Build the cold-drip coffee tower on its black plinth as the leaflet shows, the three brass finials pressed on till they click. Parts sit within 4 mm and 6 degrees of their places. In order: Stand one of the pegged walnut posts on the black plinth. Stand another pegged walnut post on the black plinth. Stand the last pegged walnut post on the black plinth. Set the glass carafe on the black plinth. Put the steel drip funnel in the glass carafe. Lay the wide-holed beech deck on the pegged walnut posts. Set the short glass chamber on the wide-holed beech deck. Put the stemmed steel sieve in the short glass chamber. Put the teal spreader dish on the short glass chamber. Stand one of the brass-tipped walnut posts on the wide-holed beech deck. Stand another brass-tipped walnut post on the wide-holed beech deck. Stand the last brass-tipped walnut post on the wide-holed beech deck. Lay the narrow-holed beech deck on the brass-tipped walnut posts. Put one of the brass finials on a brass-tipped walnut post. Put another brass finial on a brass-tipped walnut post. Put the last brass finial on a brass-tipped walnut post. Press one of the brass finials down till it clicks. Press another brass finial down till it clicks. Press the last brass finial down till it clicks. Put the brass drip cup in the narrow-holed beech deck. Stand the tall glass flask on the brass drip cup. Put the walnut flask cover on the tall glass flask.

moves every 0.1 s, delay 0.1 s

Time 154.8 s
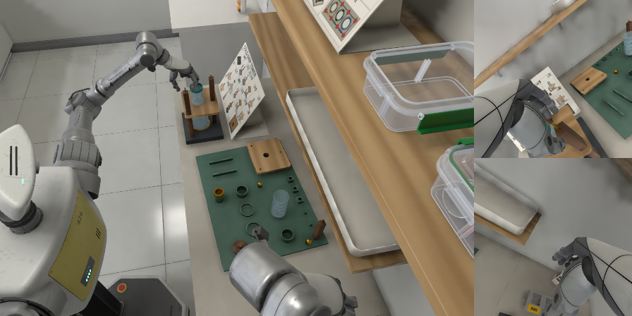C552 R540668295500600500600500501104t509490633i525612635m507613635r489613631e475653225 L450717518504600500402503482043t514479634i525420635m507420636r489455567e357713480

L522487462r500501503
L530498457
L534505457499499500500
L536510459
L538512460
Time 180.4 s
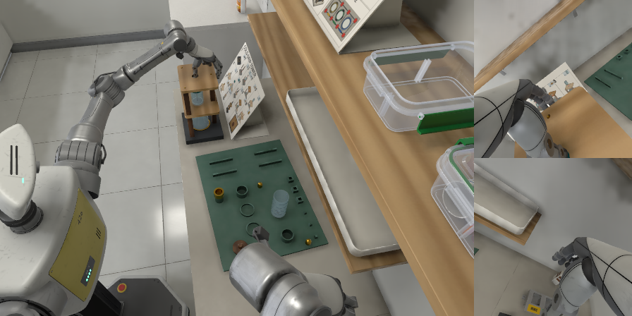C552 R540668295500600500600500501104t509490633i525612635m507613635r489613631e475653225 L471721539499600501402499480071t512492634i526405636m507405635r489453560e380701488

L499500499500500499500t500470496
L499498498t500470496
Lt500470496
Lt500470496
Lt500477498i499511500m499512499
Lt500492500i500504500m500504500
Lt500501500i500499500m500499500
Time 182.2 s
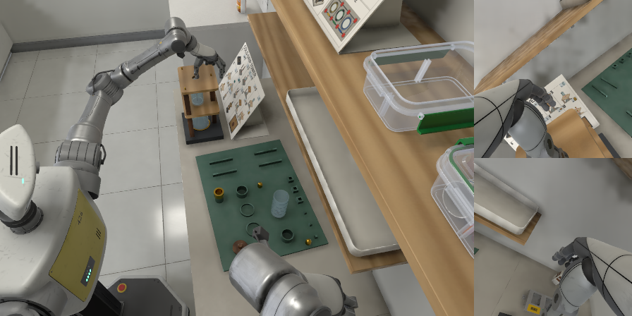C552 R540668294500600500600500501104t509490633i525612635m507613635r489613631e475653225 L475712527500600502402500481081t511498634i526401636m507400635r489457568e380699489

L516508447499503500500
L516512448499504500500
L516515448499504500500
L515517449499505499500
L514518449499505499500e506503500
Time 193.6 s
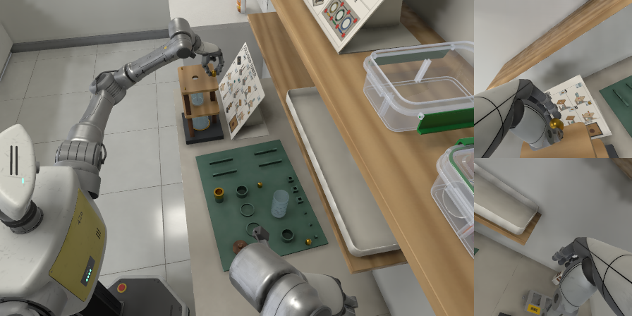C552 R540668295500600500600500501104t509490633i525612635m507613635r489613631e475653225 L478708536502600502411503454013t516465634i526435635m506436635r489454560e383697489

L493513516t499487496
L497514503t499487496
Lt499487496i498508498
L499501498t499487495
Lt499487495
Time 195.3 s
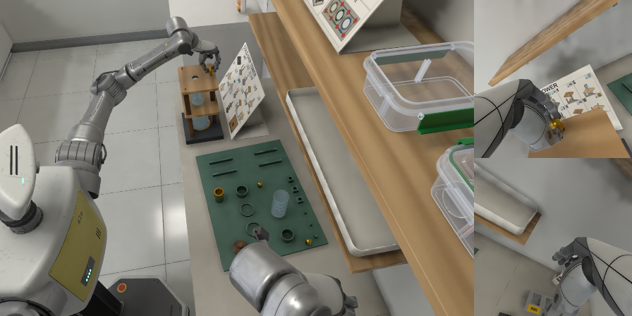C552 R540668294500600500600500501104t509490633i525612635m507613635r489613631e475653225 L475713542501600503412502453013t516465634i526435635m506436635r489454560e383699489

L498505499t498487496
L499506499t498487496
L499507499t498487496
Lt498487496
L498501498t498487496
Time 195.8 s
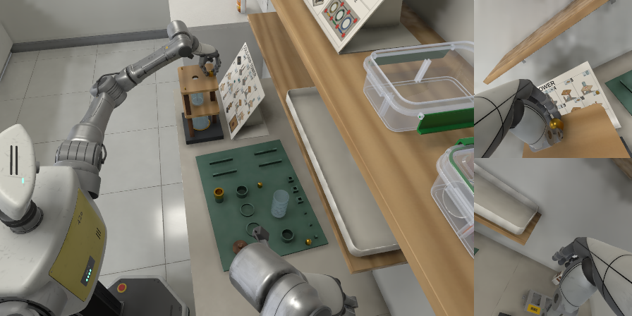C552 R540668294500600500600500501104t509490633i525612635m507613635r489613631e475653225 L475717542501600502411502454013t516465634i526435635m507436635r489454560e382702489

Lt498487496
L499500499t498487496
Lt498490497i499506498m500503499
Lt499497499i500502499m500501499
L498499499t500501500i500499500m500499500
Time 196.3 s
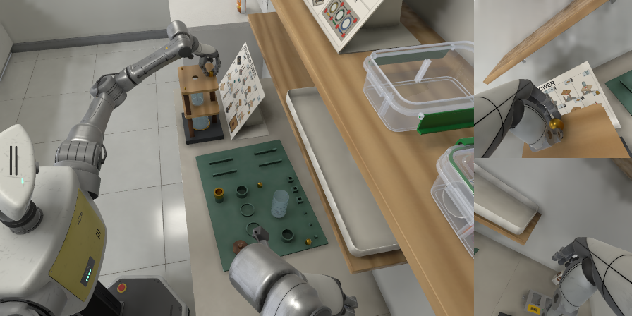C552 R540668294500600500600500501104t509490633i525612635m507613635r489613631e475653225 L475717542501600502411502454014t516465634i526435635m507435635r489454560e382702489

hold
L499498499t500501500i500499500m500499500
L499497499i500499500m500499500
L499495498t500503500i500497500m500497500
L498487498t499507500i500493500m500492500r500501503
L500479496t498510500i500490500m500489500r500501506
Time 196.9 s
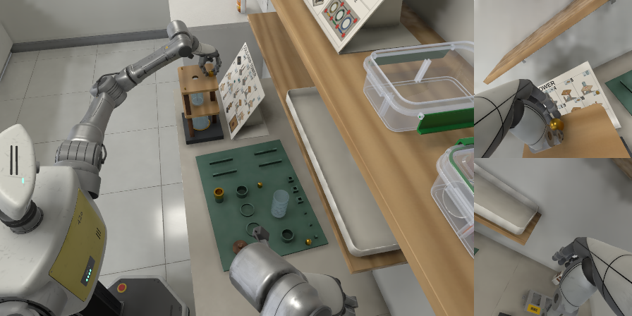C552 R540668295500600500600500501104t509490633i525612635m507613635r489613631e475653225 L475717542501600502411502454019t516468634i526432635m507433635r489454560e382701489

L506478486t498510500i500489500m500489500r500501506
L513483473t499506500r500501506
L519494462r500501505
L523503455500501500500r500501504e506498501
L523513453499502500500r500501502
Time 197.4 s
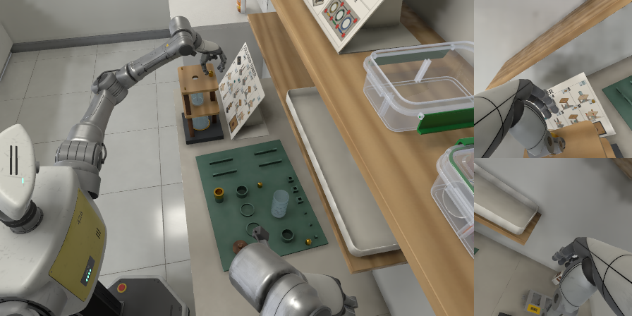C552 R540668294500600500600500501104t509490633i525612635m507613635r489613631e475653225 L482710530501600503411502454044t514479634i526419635m507419635r489456570e385698489

L521519453499503500500
L520524456499503500500
L520528457499503500500
L520531460499504500500
L519533461499504500500
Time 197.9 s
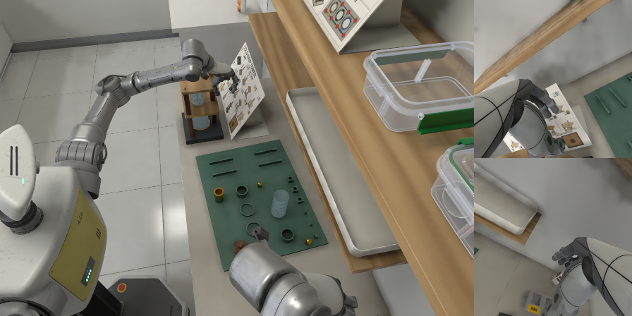C552 R540668295500600500600500501104t509490633i525612635m507613635r489613631e475653225 L493720510500600502409501458044t514480634i526419635m507419635r489457571e387701489

L518534463499503499500
L518536464499503499500
L518537464499504500500
L519537465
L519537465500503499500
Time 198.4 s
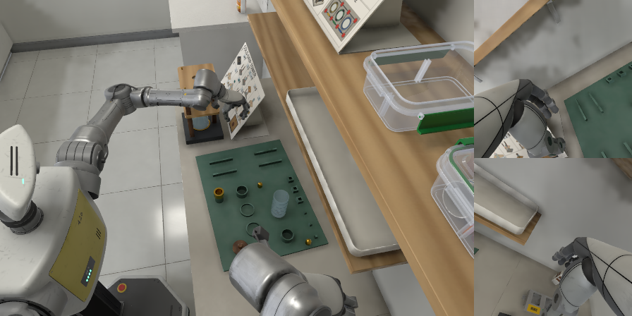C552 R540668295500600500600500501104t509490633i525612635m507613635r489613631e475653225 L504741489500600501407500464044t514480634i526419635m507419635r489457571e395712486

L519537465500503499500
L518536465499503500500
L518536465
L519536465500502499500
L519536464500502499500
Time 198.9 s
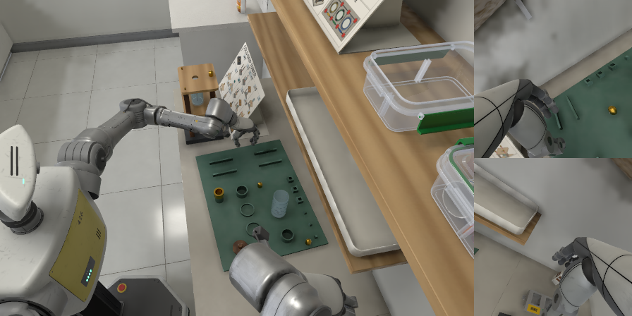C552 R540668294500600500600500501104t509490633i525612635m507613635r489613631e475653225 L514759474499600500406500467044t514480634i526419635m507419635r489457571e404723481

L519535465
L518535464500501500500
L518533466500501500500
L516530469
L512523475500501499500
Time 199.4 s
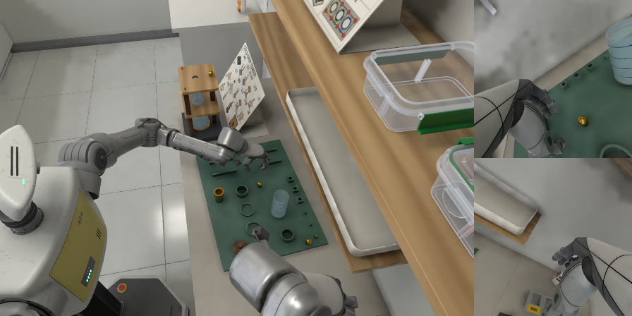C552 R540668294500600500600500501104t509490633i525612635m507613635r489613631e475653225 L526779454499600500405499470044t514480634i526419635m507419635r489457571e417741468

L508515482
L503507491
hold
L499499500
hold
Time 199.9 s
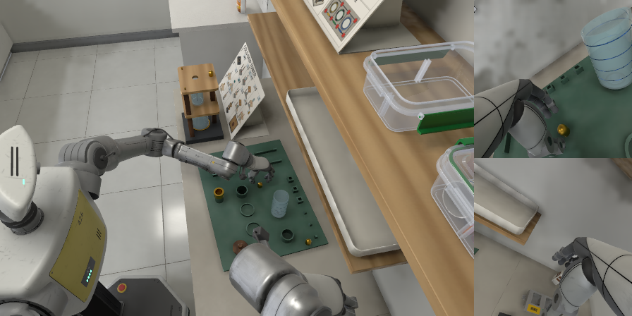C552 R540668294500600500600500501104t509490633i525612635m507613635r489613631e475653225 L529785448500600500404500470044t514480634i526419635m507419635r489457571e419744465

hold
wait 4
L499504500t500497500i500503500m500502500
L500510500499499500500t501494500i500505500m500506500
L500513500t501496500i500505500m500504500
L499513500t501497500i500505500m500504500
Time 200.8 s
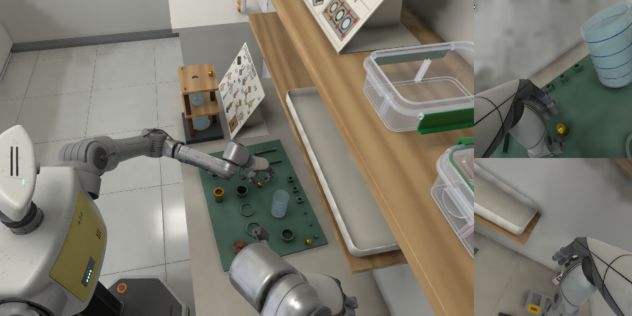C552 R540668294500600500600500501104t509490633i525612635m507613635r489613631e475653225 L529788448500600500405500470037t514476634i526422635m507423635r489457571e419745464

L499512499t500497500i500505500m500504500
L499510500
L499505500t500497500
Lt500499500m500500501
Lt500495499i499503499m500502499r500500499
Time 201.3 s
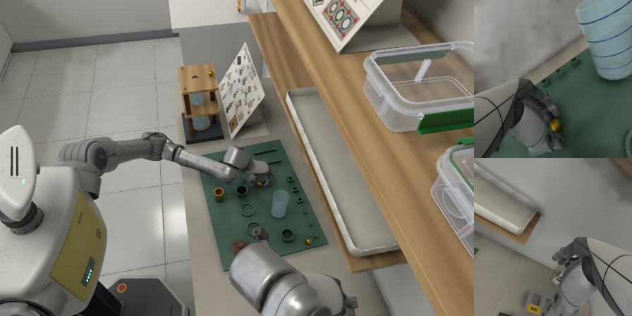C552 R540668294500600500600500501104t509490633i525612635m507613635r489613631e475653225 L529793449500600499405500470028t515472634i526428635m507428635r489457571e418747462

L499499499t500499500i500501500m500501500r500500501
Lt500498500i500501500m500501500r500500501
Lt500501501i500499501
Lt500498500i500503500m500503500
Lt501496500i500505500m500504500
Li500506500m500504500
Lt501496500i500505500m500504500
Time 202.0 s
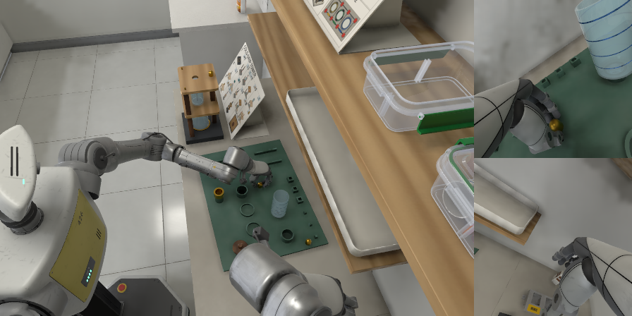C552 R540668294500600500600500501104t509490633i525612635m507613635r489613631e475653225 L529793448500600499405500470020t515468634i526432635m507431635r489457572e418747462

Lt500501500i500506500m500504500
Li500500499m500505500
Lt500495499i499502499m500501499r500500499
Lt501487497i499504498m500501498r500500497
L499498500t501487497
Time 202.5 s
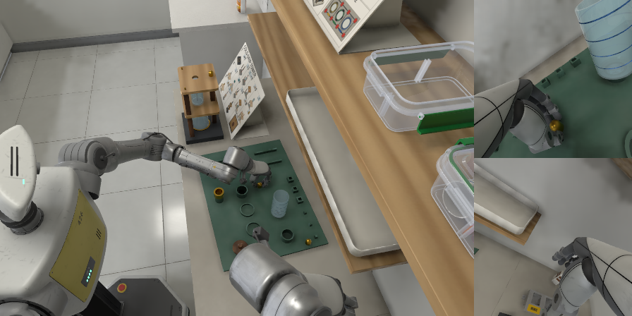C552 R540668294500600500600500501104t509490633i525612635m507613635r489613631e475653225 L529793448500600499405500470016t515469634i526436635m507436635r489457571e418747462

L499492499t501490498m500503499r500500497
L499486499t501491498i499506499m500504499r500500497
L499481499t501491497i499507498r500500497
L499480500t501491497r500500497
L499486500t501489497m500505498r500499497
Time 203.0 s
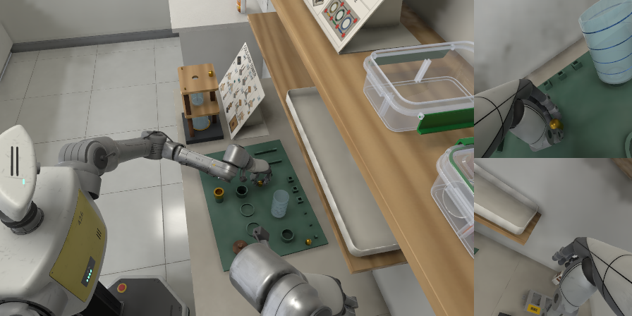C552 R540668294500600500600500501104t509490633i525612635m507613635r489613631e475653225 L529789448500600499405500470014t516466634i526436636m507434635r489457566e419746463

Lt501487496i498507498r500499497
L499498499t501486496m500505498r500499497
Lt501486496
L498497500t501487496i498508497r500499498
L492492505t501487496
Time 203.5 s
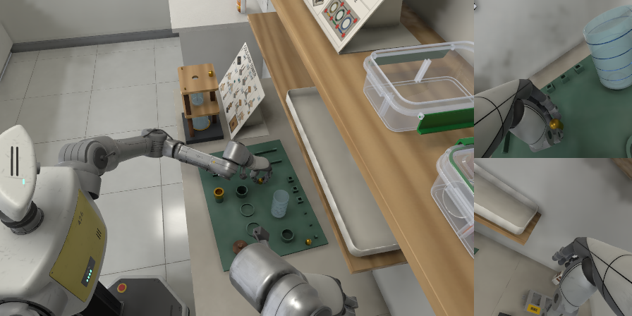C552 R540668294500600500600500501104t509490633i525612635m507613635r489613631e475653225 L529786448500600499405500470014t516465634i526436636m507435635r489455562e419745464

L485484512t501487496r500498499
L477475520500499500500t501487496
L471469525500498500500t501487496e477478523
L467465528500497500500t501487496e473474525
L466463529500497500500t501487496
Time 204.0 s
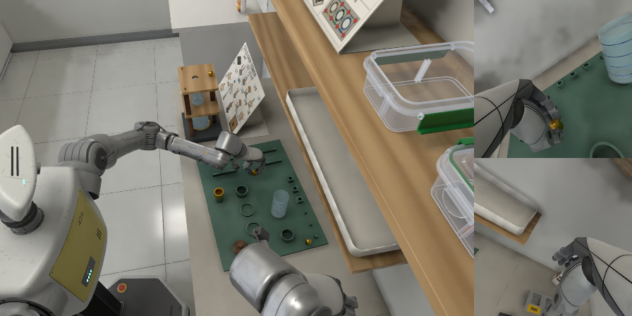C552 R540668294500600500600500501104t509490633i525612635m507613635r489613631e475653225 L521777456500600500405500468014t516466634i526436635m507435635r489453560e411739471

L466462529500496500500t501487496
L467462529500495500500t501487496
L467461528500494501500t501487496
L467460528500494501500t501487496
L467460528500494500500t501487496
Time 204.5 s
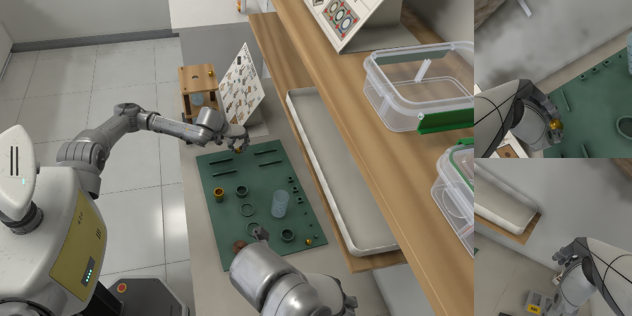C552 R540668295500600500600500501104t509490633i525612635m507613635r489613631e475653225 L504758471501600499408501461014t516465634i526436635m507435635r489453560e394725482

L467460528500494500500t501487496
L467460528500494500500t501487496
L467461528500493500500t501487496
L466461529500493500500t501487496
L466461529500493500500t501487496
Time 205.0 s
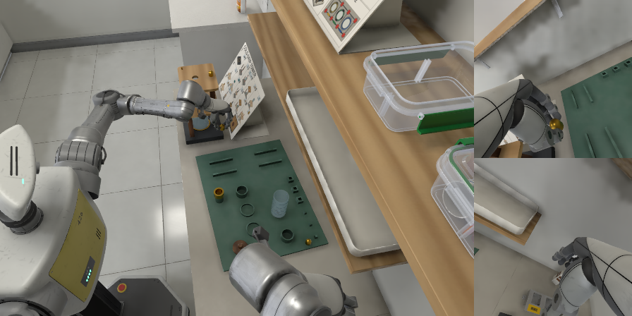C552 R540668294500600500600500501104t509490633i525612635m507613635r489613631e475653225 L487738485502600499413502451014t516465634i526436635m507435635r489453560e378714485

L466462529500494500500t501487496
L465463530500494501500t501487496
L464466531500494501500t501487496
L463467532500494500500t501487496
L461470534501494500500t501487496
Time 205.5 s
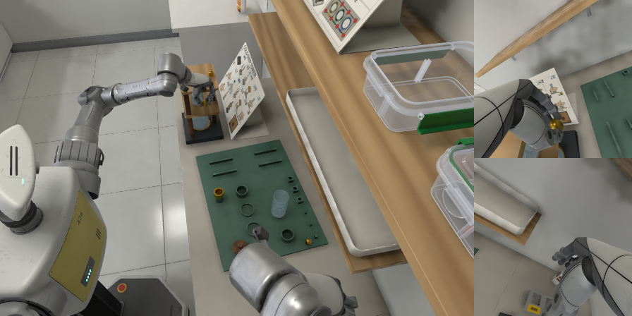C552 R540668294500600500600500501104t509490633i525612635m507613635r489613631e475653225 L469720501503600499418502443014t516465634i526436635m507435635r489453560e368710484

L460474534501495500500t501487496
L463481531t500487496
L469489527500498501500t500487496
L481502516t500487496i499507498
L492511506t500487496
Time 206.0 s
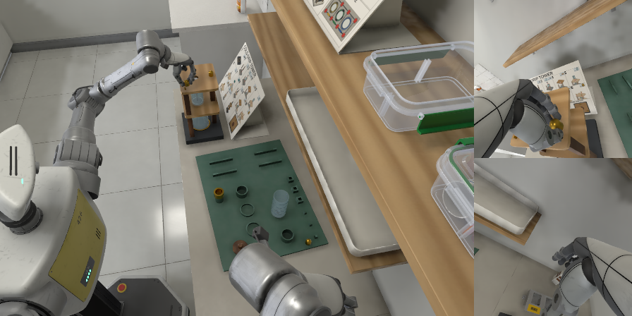C552 R540668294500600500600500501104t509490633i525612635m507613635r489613631e476653225 L451709517503600500422502437014t516465634i526436635m507435635r489453560e360710482

L498510500t500487496
L499503499t500487497m499505498
Lt500487497
Lt500487496
Lt500487496
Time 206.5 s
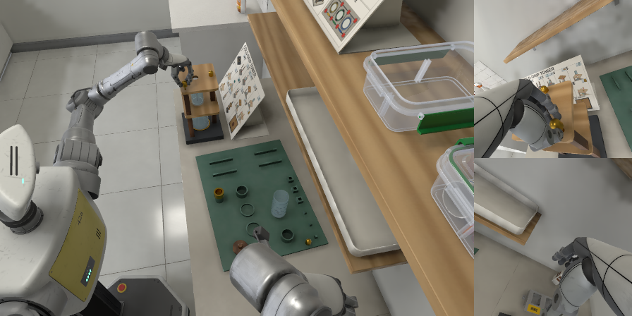C552 R540668294500600500600500501104t509490633i525612635m507613635r489613631e476653225 L449712518502600500423502437014t516465634i526435636m506435635r489453560e359712481

Lt500487496
L499500499500500499500t500488496
L499503498t500488496i498508497
L498506498499500499500t500488496
L498506499t500487496
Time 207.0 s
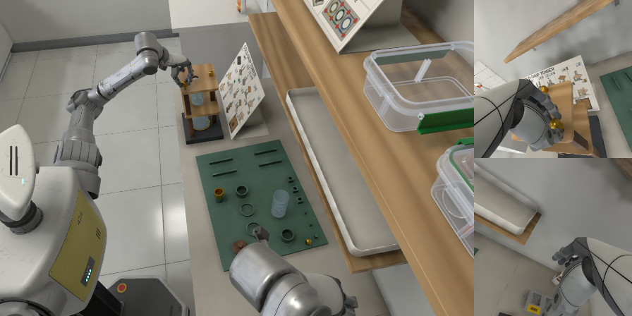C552 R540668295500600500600500501104t509490633i525612635m507613635r489613631e476653225 L449713518503600500423502437014t516465634i526435636m506435635r489453560e358713480

L498506499t500487496
L499507499t500487496
L499506499t500487496
Lt500487496
Lt500487496i499508498
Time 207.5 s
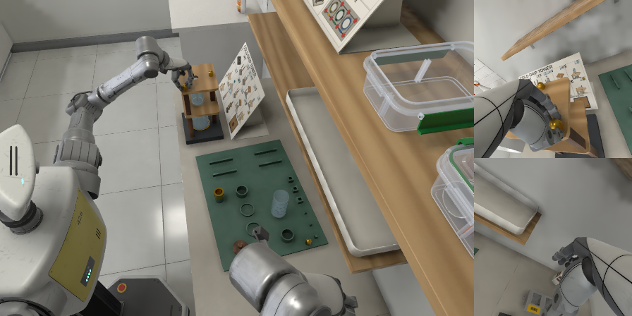C552 R540668294500600500600500501104t509490633i525612635m507613635r489613631e476653225 L449717518504600499423502437013t516465634i525436635m506435635r489453560e357715479

Lt500487496
Lt499488496
Lt500494498i499504498m500502499
Lt500500501i499500500m500501500
L498499499t500501500i500499500m500499500
L498498499i500499500m500499500
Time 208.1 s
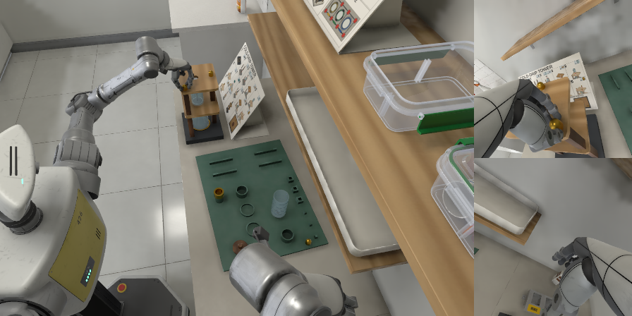C552 R540668294500600500600500501104t509490633i525612635m507613635r489613631e476653225 L449717518504600499423502437015t516466634i526435636m506435635r489453560e357715479

L499497499i500499500m500498500
Lt500501500i500499500
L499491499t499505500i500495500m500495500
L498481498t499509500i500490499m500491500r500502505
L505477492t498510500i500488500m500489501
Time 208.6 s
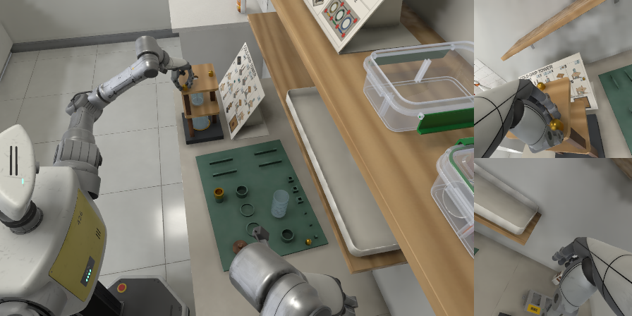C552 R540668295500600500600500501104t509490633i525612635m507613635r489613631e476653225 L449716518504600499423502437020t515469634i526432636m506432635r489453560e358715480

L517482481500501500500t499508500i500490500m501491500r500501506
L528492470500502500500r500501506
L533502461500503500500m500497500r500501505
L535509457501505500500e516493506
L534513456500506500500r500501502e516492506
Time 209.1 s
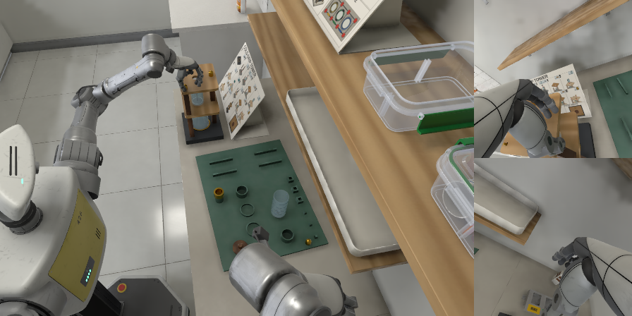C552 R540668294500600500600500501104t509490633i525612635m507613635r489613631e476653225 L460710508503600499421502439044t514479634i526419636m507419635r489456570e364709484

L532515455500507500500
L531517455500508499500
L531517454500510499500
L531517454499511499500
L531516454499511500500
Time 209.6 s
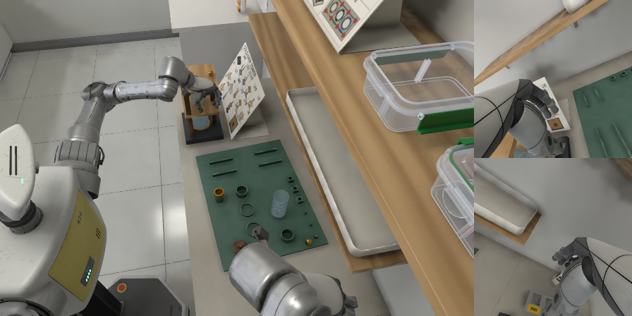C552 R540668294500600500600500501104t509490633i525612635m507613635r489613631e476653225 L478719486503600500414502450045t514480634i526419636m506419635r489457571e374705487

L531516454500511500500
L530516454500512499500
L530515453500512499500
L531515453499512499500
L531514454499513499500
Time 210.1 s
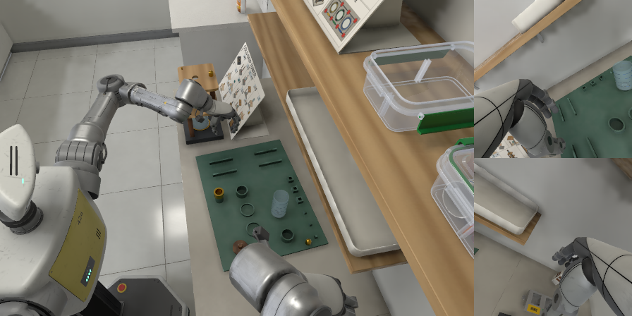C552 R540668294500600500600500501104t509490633i525612635m507613635r489613631e475653225 L494728462501600500405501468045t514480634i526419636m506419635r489457571e390699489

L531514454499513500500
L532514453500513500500
L532514453500514499500
L533515453499514499500
L533515453499513499500
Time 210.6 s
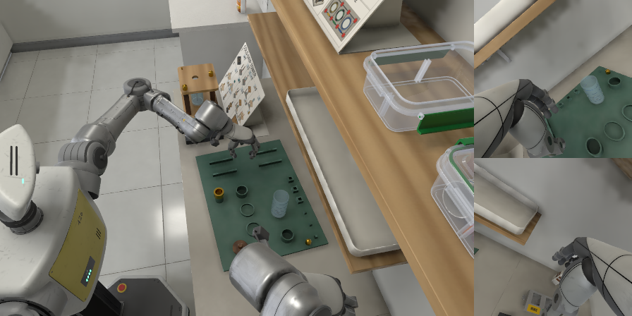C552 R540668295500600500600500501104t509490633i525612635m507613635r489613631e475653225 L511736439501600500401501490045t514480634i526419636m506419635r489457571e413703487

L533516454500513499500
L533517455500513499500
L534519456500513500500
L534521457500513500500
L534523458500512499500
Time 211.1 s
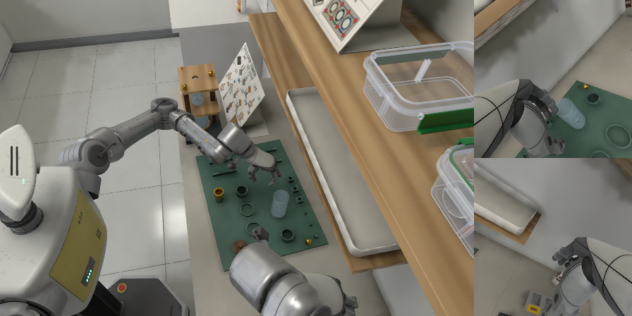C552 R540668294500600500600500501104t509490633i525612635m507613635r489613631e475653225 L529745417500600500401500513045t514480634i526419636m506419635r489457571e436716474

L534525460500511499500
L535527463500510499500
L535530466500509499500
L535533468500508499500
L535535470500507499500
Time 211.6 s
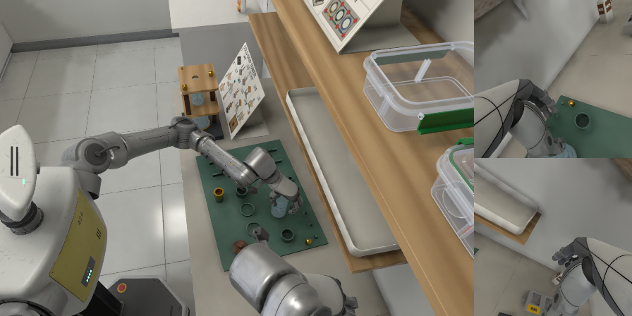C552 R540668294500600500600500501104t509490633i525612635m507613635r489613631e475653225 L548759398499600501405499531045t514480634i526419636m506419635r489457571e454724458

L536536473500505499500
L535536477500504499500
L533536481
L528532485500502498500
L521524489
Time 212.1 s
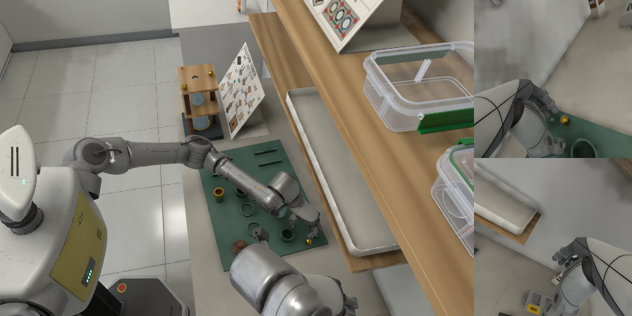C552 R540668294500600500600500501104t509490633i525612635m507613635r489613631e475653225 L566778386498600501408498539045t514480634i526419636m506419635r489457572e467729439

L512514494
L505506497
L500501500
hold
hold
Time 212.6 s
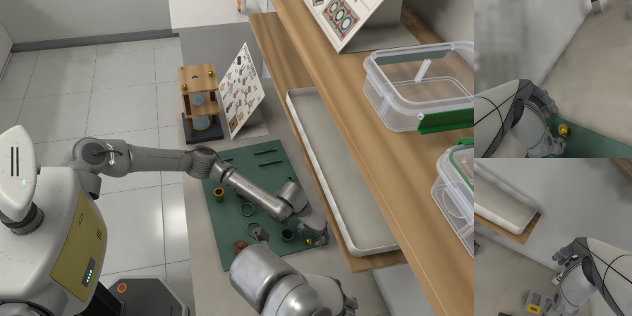C552 R540668294500600500600500501104t509490633i525612635m507613635r489613631e475653225 L573785383500600501408499540045t514480634i526419636m506419635r489457572e470731431

L499505500499500500500t501497500i500504500m500503500
L499511500t501495500i500505500m500505500
L499513500i500505500m500505500
L499512500t501496500i500505500m500505500
L498512500499500499500t501497500i500505500m500505500
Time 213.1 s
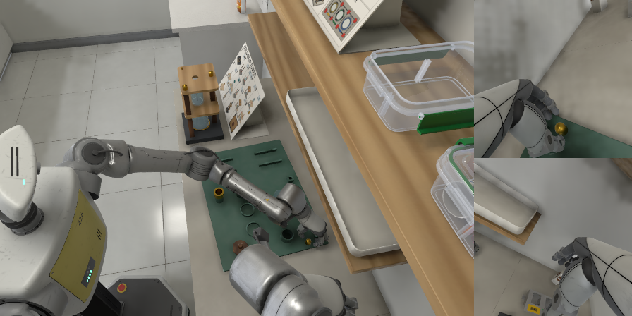C552 R540668294500600500600500501104t509490633i525612635m507613635r489613631e475653225 L573789383499600500408500540036t514476634i526423636m506423635r489457572e470732430

L498511500t501497500
L499506500t501497500
Li500502500m500501500r500500499
Lt500493499i499504499m500504499r500499498
Lt500499500i499500500m501500500r500499500
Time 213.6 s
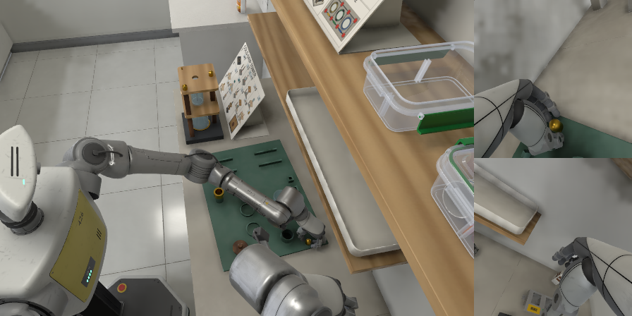C552 R540668294500600500600500501104t509490633i525612635m507613635r489613631e475653225 L573793383500600499408501540027t515471634i526429636m506428635r489457571e469734428

Li500501500m500501500r500500501
Lt500499501i501504501m500503501
Lt500497500m500505500
Lt501496500i500506500m500505500
Lt501495500i500507499m500506500
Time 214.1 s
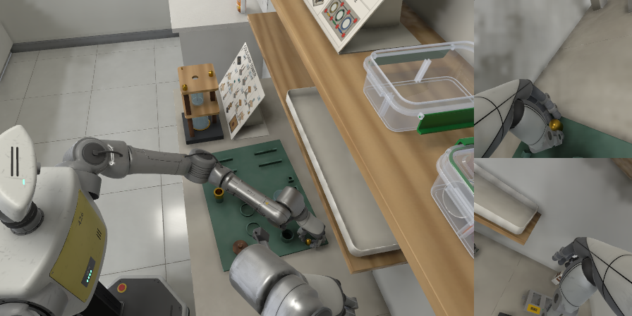C552 R540668294500600500600500501104t509490633i525612635m507613635r489613631e475653225 L573793383500600499408501540018t516468634i526434636m507433636r489456571e469734428

Lt500501500i500507499m500500499
Lt500495499i499503499m500502499r500500499
Lt501488496i498503498m500504497r500500497
L498498500t501488496m500504498
L498492500t501490497i499504498r500500497
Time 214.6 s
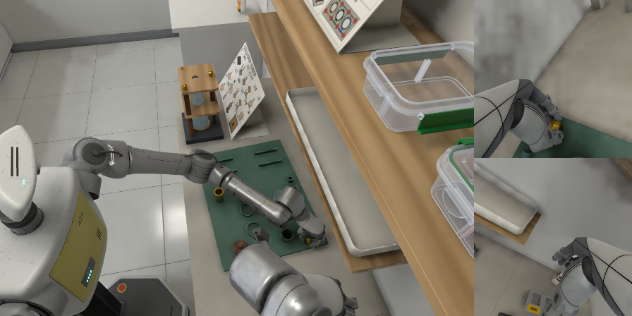C552 R540668294500600500600500501104t509490633i525612635m507613635r489613631e475653225 L573793383500600499408501540015t516467634i526437636m507435635r489456570e469734428

L499486500t500491498r500500497
L499481500t500492498m500505498r500500497
L499480500t500491498i499505499r500500497
L499486500t501489497r500499497
Lt501488497i499506498m499506498r500499497
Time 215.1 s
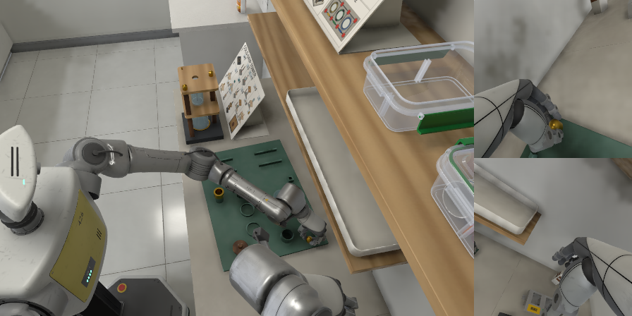C552 R540668294500600500600500501104t509490633i525612635m507613635r489613631e475653225 L573787383500600499408501540014t516466634i526437635m507435635r489456565e469732431

Lt501487496i499507498r500499497
Lt501487496
L498497501t501487496r500499498
L495488504t501487496
L492478509t500487496m500507497r500498499
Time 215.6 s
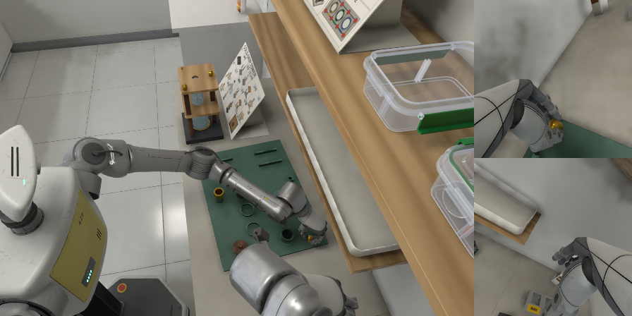C552 R540668294500600500600500501104t509490633i525612635m507613635r489613631e475653225 L573786383500600499408501540013t516466634i526437636m506435635r489455561e469732431

L488467516500499500500t500487496
L483460522500498500500t500487496e494484529
L480456527500498500500t500487496
L477457530500497501500t500487496
L475460532500496501500t500487496
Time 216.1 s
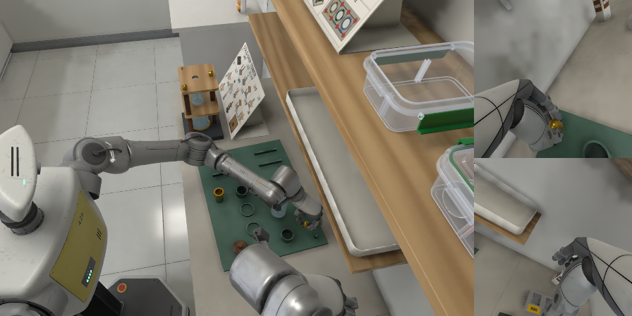C552 R540668294500600500600500501104t509490633i525612635m507613635r489613631e475653225 L566769391501600500408501538013t516465634i526437636m506435635r489453560e465726444

L473462534500495501500t500487496
L472465536500494501500t500487496
L471468538500494501500t500487496
L469470540500493501500t500487496
L468473541500492501500t500487496
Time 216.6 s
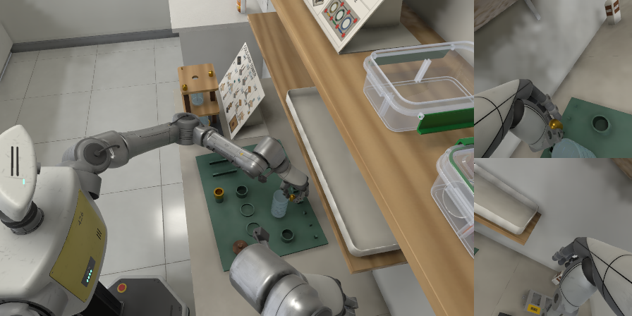C552 R540668294500600500600500501104t509490633i525612635m507613635r489613631e475653225 L553751409501600500404501530013t516465634i526437636m506435635r489453560e453718462

L468475541500492501500t500487496
L468477542499491501500t500487496
L468479543500490501500t500487496
L467480543500490501500t500487496
L466481543500490501500t500487496
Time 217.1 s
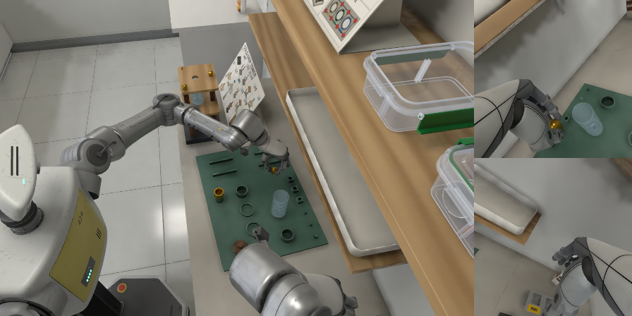C552 R540668294500600500600500501104t509490633i525612635m507613635r489613631e475653225 L535738433501600499401501513013t516465634i526437636m506435635r489453560e431707480

L466482544500489501500t500487496
L466483544500489501500t500487496
L466483544500489501500t500487496
L466484544500489501500t499487496
L466484543500488501500t499487496
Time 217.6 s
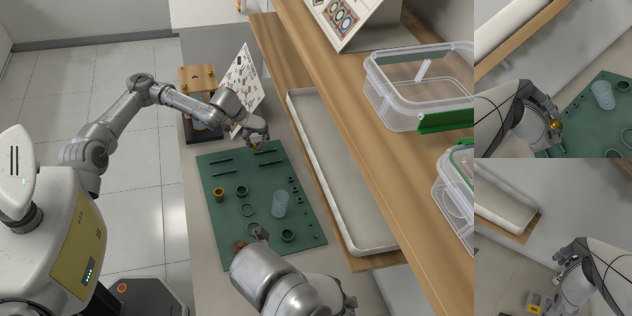C552 R540668295500600500600500501104t509490633i525612635m507613635r489613631e475653225 L517729455500600499400500494013t516465634i526437636m506435635r489453560e408691489

L466484543500488501500t499487496
L466484542500488501500t499487496
L466485542501489501500t499487496
L466486543501488501500t499488496
L466486544500488501500t499488496
